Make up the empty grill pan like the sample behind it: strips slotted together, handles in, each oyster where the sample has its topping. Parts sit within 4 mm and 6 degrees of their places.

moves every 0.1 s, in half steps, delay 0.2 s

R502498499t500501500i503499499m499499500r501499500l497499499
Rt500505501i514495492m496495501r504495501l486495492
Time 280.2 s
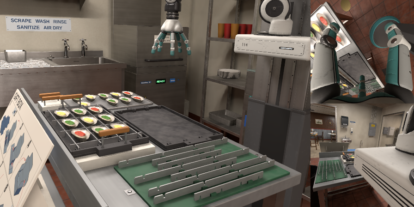C515 R521530613500600500559500419158t500410647i585472647m553573647r447573647l415472647e590399581

Rt500527507i516495491m488484505r512484505l484495491
Rt500532507i515495491m488484505r512484505l485495491
Rt500532505i514496490m488483504r512483504l486496490
Rt500532500i512496490m488483502r512483502l488496490
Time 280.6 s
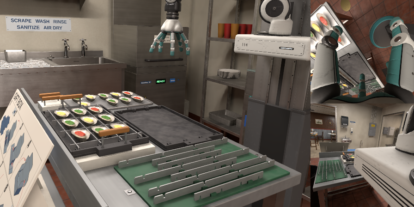C515 R521530613500600500559500419140t500424651i598468640m546564649r454564649l402468640e590399581

Rt500532497m488483501r512483501
Rt500532495m488484500r512484500
Rt500527493m489484499r511484499
Rt500516495m490486498r510486498
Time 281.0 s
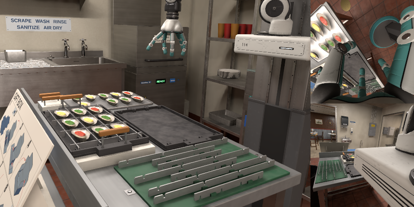C515 R521530613500600500559500419081t500465652i610464630m532545652r468545652l390464630e590399581

Rm490487498r510487498
Rm491488498r509488498
Rm492489498r508489498
Rm492489497r508489497
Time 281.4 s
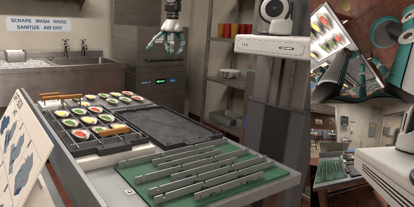C515 R521530613500600500559500419040t500485647i611464629m520528651r480528651l389464629e590399581

Rm493490497r507490497
hold
R503498501
hold
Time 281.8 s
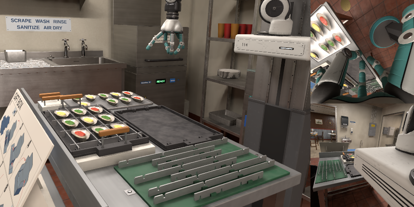C515 R521530613500600500559500419020t500486647i611464629m512516648r488516648l389464629e590399581

hold
R501498497
R499498494
R495498484
R483500461500502500500
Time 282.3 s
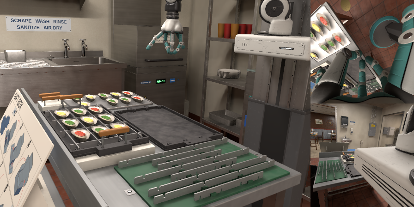C515 R521530613500600500559500419016t500486647i611464629m510514647r490514647l389464629e590399581

R471500434
R462498404500502500500
R458498380500504500500
R462498366500504500500
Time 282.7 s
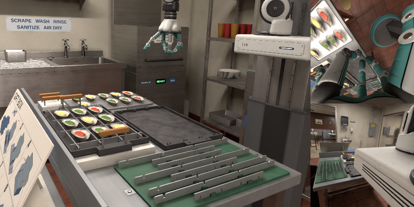C515 R517530605500600500558500419016t500486647i611464629m510514647r490514647l389464629e588399578

R469498359498504501500
R480498357498504501500
R490498355498504501500
R499498355498504501500
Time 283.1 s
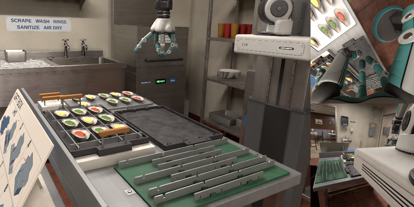C515 R508530577501600501556500417016t500486647i611464629m510514647r490514647l389464629e585400569

R508498354498506501500
R520498354
R530498354498504501500
R541498357497504499500
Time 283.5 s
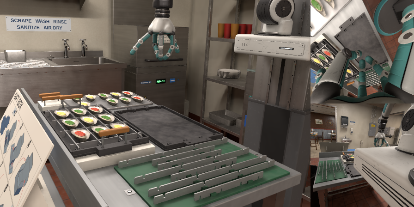C515 R507530545500600501553501415016t500486647i611464629m510514647r490514647l389464629e583401558

R550498361497504499500
R558498365497504499500
R563496374498504501500
R560498395498504501500
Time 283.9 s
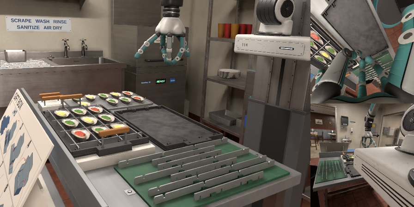C515 R514530513500600501550501414016t500486647i611464629m510514647r490514647l389464629e585402547

R550498422
R531498455497502499500
R514498482
R505498497
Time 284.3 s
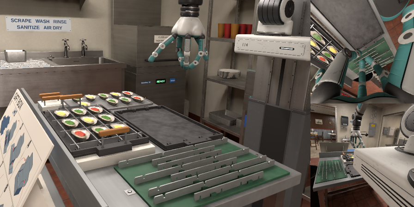C515 R526530489499600501548501412016t500486647i611464629m510514647r490514647l389464629e589403539

hold
hold
hold
hold
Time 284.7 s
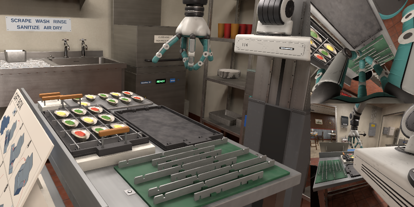C515 R528530486500600500548500412016t500486647i611464629m510514647r490514647l389464629e589403538

R499498506
hold
hold
R500498504
hold
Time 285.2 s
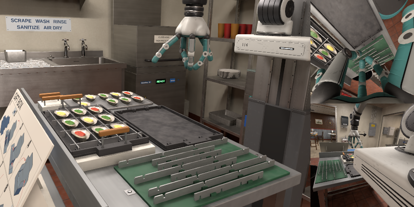C515 R528530487500600500548500412016t500486647i611464629m510514647r490514647l389464629e589403538

hold
R501502502
R501514502e499516498
R500528504e500532500
R500542504e497542499
R499546503e495544496
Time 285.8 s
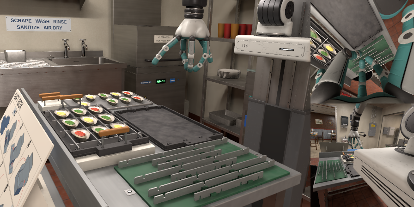C515 R528532487500600500548500412016t500486647i611464629m510514647r490514647l389464629e589404538

R501546502e495544496
R502540503e499542498
R502538503e500542500
R500538504e500542500
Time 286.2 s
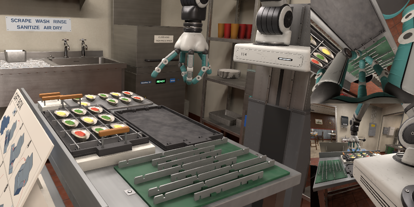C515 R528542487500600500548500412016t500486647i611464629m510514647r490514647l389464629e589413537

R499540503e499542498
R499538503e500542500
R501532502e502540503
R502518503e505530504
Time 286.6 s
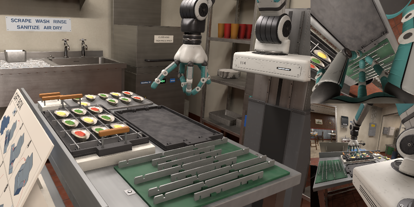C515 R528551487500600500548500412016t500486647i611464629m510514647r490514647l389464629e589422537

hold
hold
R499500503
hold
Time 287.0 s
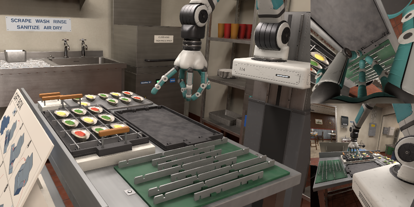C515 R528555487500600500548500412016t500486647i611464629m510514647r490514647l389464629e590428538

hold
R500498496
R496500486
R490506461499498498500
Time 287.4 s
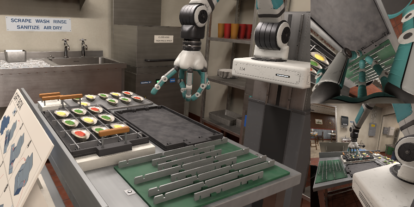C515 R528555487500600500548500412016t500486647i611464629m510514647r490514647l389464629e589428538

R482518436
R476540412496498498500
R473560396
R474574405494498499500
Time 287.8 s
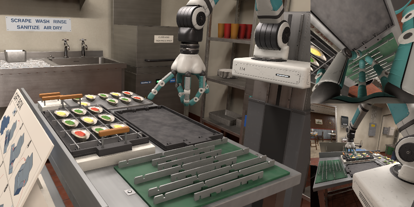C515 R525558476501600500548499413016t500486647i611464629m510514647r490514647l389464629e586432532

R480580423
R487574452
R494562478
R497538495
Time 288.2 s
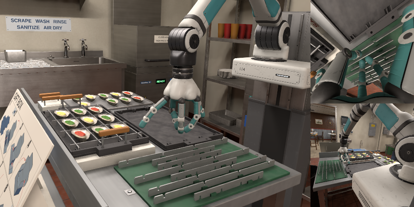C515 R520574456502600498549497413016t500486647i611464629m510514647r490514647l389464629e576448518

R501518502
R502506503
hold
R499498503
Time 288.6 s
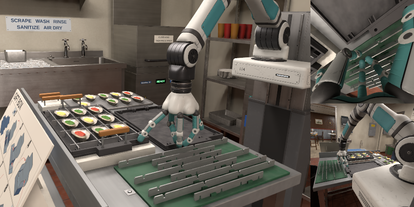C515 R519582455502600497549497413016t500486647i611464629m510514647r490514647l389464629e573454513

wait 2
R499502503
R501510502
R501522502
R501528502
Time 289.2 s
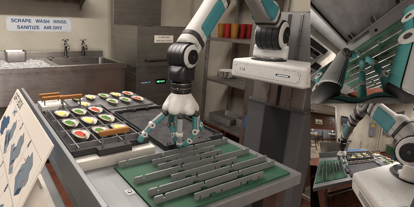C515 R519583455502600497549497413016t500486647i611464629m510514647r490514647l389464629e572454513

R500524504
R499514503
hold
R502502503
